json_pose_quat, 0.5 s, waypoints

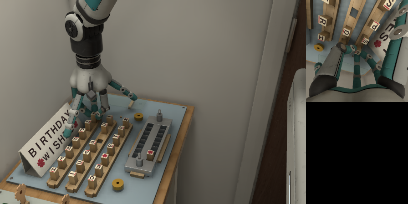R 618 -229 40, 0 0 -100, 90 -44 0, 13, tips 0 -14 146, 111 -36 130, 9 12 147, -8 11 146, -111 -36 130. Base. Camera 234 445 597, 25 -78 -57, -95 -31 0
{"arm": {"position": [0.618, -0.229, 0.040], "rotation": [0.001, -0.849, -0.529, 0.000], "gripper": 0.013, "thumb": [0.000, -0.014, 0.146], "index": [0.111, -0.036, 0.130], "middle": [0.009, 0.012, 0.147], "ring": [-0.008, 0.011, 0.146], "little": [-0.111, -0.036, 0.130]}, "base": [0.000, 0.000, 0.000]}

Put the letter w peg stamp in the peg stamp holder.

{"arm": {"position": [0.612, -0.227, 0.080], "gripper": 0.000, "thumb": [0.000, -0.012, 0.145], "index": [0.103, -0.033, 0.138], "middle": [0.007, 0.009, 0.145], "ring": [-0.007, 0.009, 0.145], "little": [-0.103, -0.033, 0.138]}, "base": [0.000, 0.000, 0.001]}
